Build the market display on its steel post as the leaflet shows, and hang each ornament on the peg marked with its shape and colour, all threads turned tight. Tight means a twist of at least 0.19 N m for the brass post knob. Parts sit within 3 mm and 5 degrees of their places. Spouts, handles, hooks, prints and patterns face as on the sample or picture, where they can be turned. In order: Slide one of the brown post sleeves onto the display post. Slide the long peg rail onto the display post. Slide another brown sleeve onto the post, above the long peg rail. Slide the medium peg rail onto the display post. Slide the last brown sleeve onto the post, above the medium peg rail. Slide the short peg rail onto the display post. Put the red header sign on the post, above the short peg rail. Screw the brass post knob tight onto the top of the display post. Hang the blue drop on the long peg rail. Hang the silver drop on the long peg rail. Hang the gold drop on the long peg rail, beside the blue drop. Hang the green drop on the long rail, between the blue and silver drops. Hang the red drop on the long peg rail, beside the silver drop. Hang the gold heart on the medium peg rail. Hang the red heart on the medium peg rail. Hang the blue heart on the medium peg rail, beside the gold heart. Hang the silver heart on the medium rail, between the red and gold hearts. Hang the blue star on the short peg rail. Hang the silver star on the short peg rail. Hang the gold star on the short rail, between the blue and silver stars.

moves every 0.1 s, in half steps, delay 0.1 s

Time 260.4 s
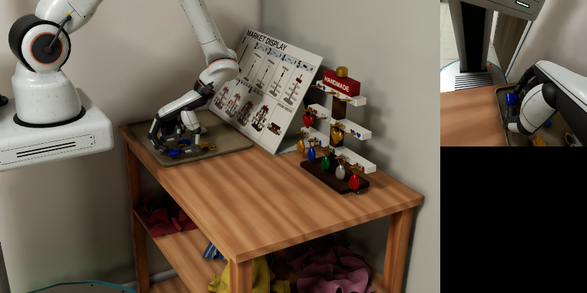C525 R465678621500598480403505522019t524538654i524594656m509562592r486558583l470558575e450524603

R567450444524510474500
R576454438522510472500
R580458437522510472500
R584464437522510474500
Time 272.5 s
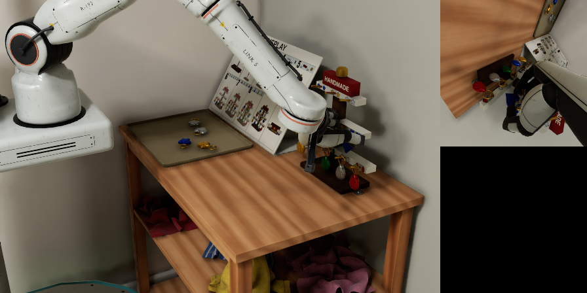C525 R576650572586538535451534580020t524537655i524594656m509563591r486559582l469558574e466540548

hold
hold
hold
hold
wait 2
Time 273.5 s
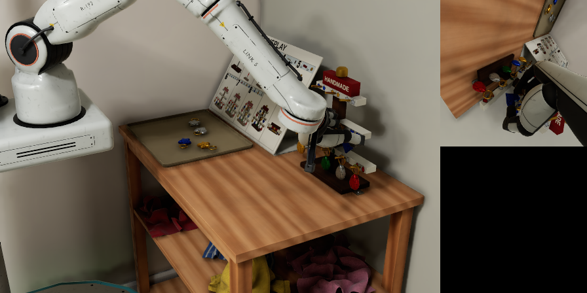C525 R576650572586538535451534580020t524537655i524594656m509563591r486559582l469558574e466540548

hold
Rt502504499i500498499
Rt501501500i500499500
Rt500499500i500501500l500500501
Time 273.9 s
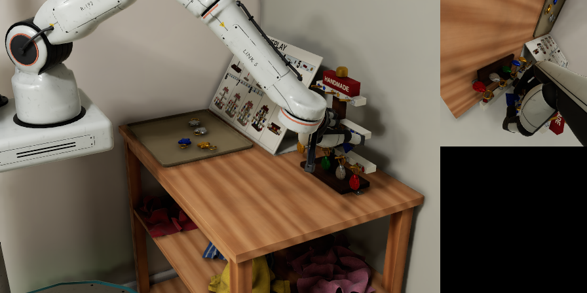C525 R576650572586538535451534580020t524537655i524594656m509563591r486559582l469558574e466540548

Rt500498500i500501500l500500501
Rt500498500i500502500l501500500
Rt500497500i500503500l501500500
Rt499495501i499506500m500499505r500499503l500500502
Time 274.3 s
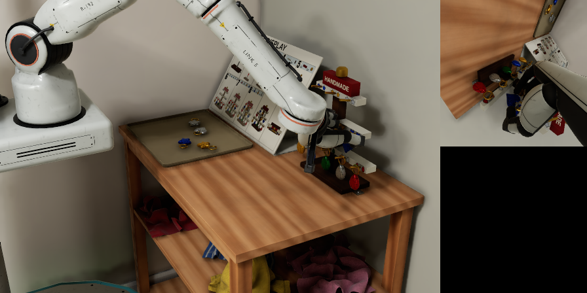C525 R576651572585538535451534580023t524535655i524596657m509563591r485560582l469558575e466540548

Rt499497500m500499508r500500505l500500504
Rm500500509r500499505l501498507
Rt500500499m500500508
Rm500500506r500500503l500499503
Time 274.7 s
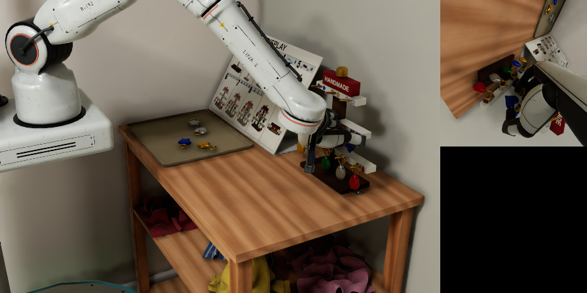C525 R576651572585538536451534580029t523532655i523601657m509563600r486559587l469557580e466540548

Rm500499504r500500503l500500502
Rl501500502
Rr500500503
R496498500r500500503l501499501
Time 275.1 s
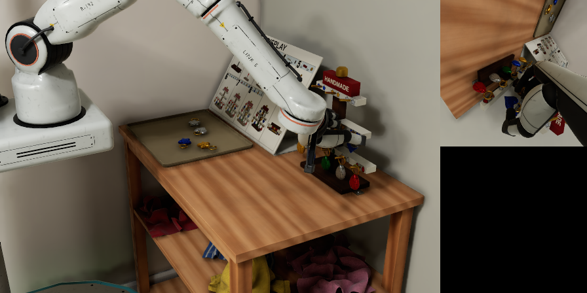C525 R576651572585538536451534580028t523532654i523601657m509562605r486559590l469556583e466540548

R486496495l501499501
R477494492r500499502
R466494493500496500500
R458496500498492504500r500499501
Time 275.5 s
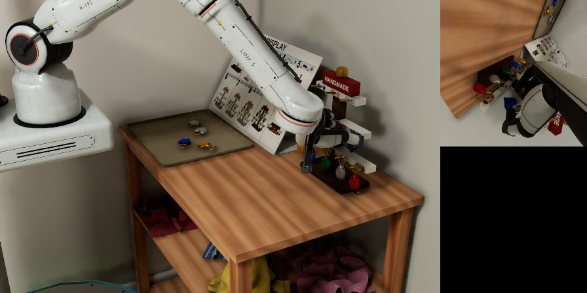C525 R573650570585538536451534580028t523532654i523601657m509562605r486558593l470555584e464538547

R444498515493486507500
R431502534493480509500
R421508557491476511500
R417512573489472513500
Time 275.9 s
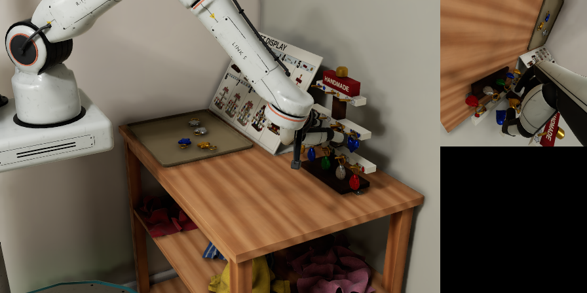C525 R560651575579544544440535572028t523532654i523601657m509562605r486557594l470555584e461532550

R419512581489470513500
R423512582491470513500
R424512586491472513500
R424512588491472515500
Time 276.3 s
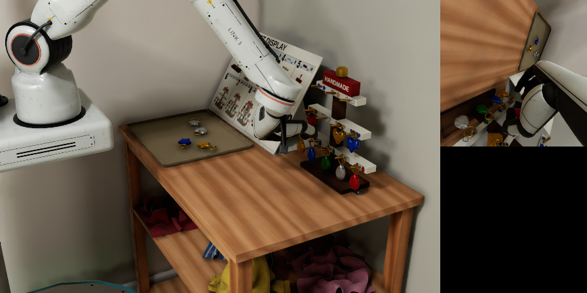C525 R542655593564554555424534555028t523532654i523601657m509562605r486557594l470555584e459527559

R422512592491472515500
R426512590491472513500
R426512592493472513500
R428512590493474515500
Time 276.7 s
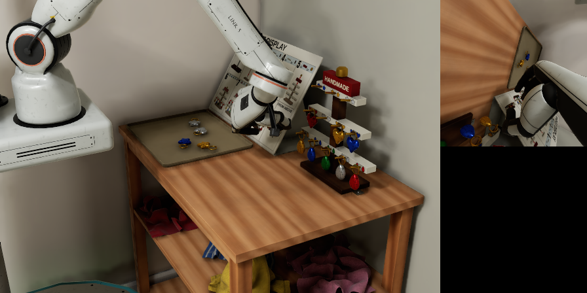C525 R525658613546564562411529536028t523532654i523601657m509562605r486557594l470555584e458525570

R430512592493474515500
R430512592495474514500
R430512592495476514500
R428514592495476516500
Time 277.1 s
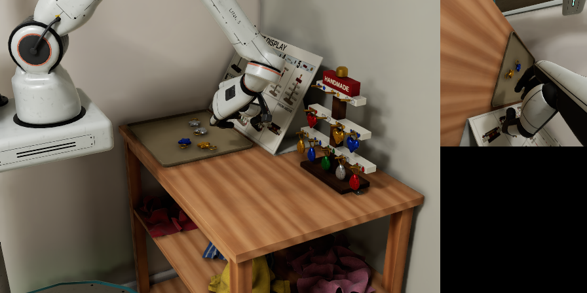C525 R510661631529571565404522519028t523532654i523601657m509562605r486557594l470555584e458525580

R430514592497476516500
R430516592497474514500
R430518592499474514500
R434522587499476516500
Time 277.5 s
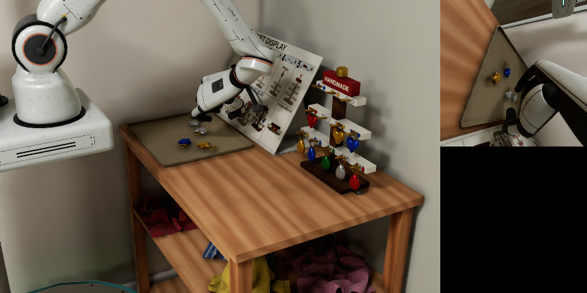C525 R492666654507576564401511498028t523532654i523601657m509562605r486557594l470555584e459531598

R443528577499478516500
R459532559501480512500
R475532536501486508500
R488528519501490506500
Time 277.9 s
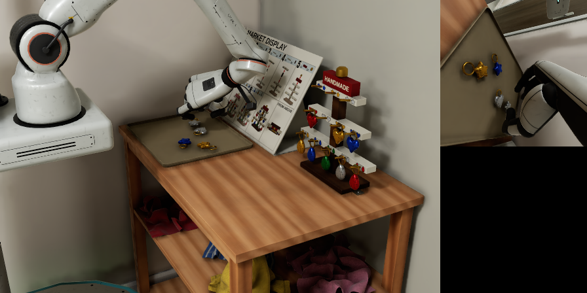C525 R480672670488577562402500481028t523532654i523601657m509562605r486557594l470555584e461541609

R495514508
R498504500
hold
R500498498500500500500
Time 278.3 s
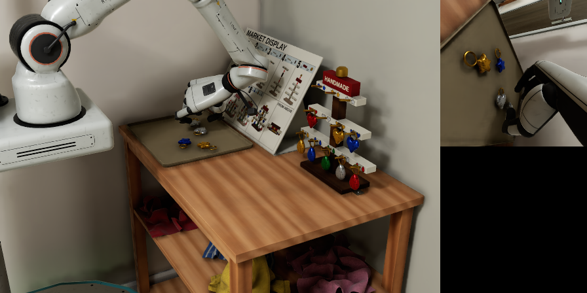C525 R479675671485577562402498478028t523532654i523601657m509562605r486557594l470555584e462544610

hold
hold
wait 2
R500498496
R501498494
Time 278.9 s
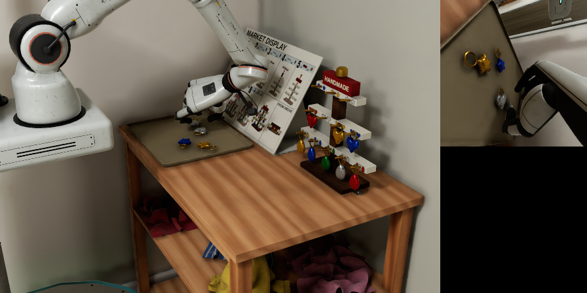C525 R479675671485577562402498478028t523532654i523601657m509562605r486557594l470555584e462544611

hold
hold
hold
R502508500500504500500
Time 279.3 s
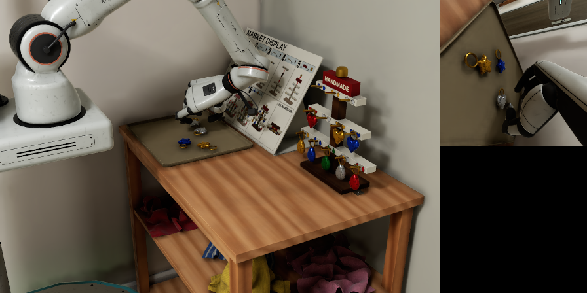C525 R479675671485577562402498478028t523532654i523601657m509562605r486557594l470555584e462544610

R504518502500506500500
R502524504
R500524504
R498524504
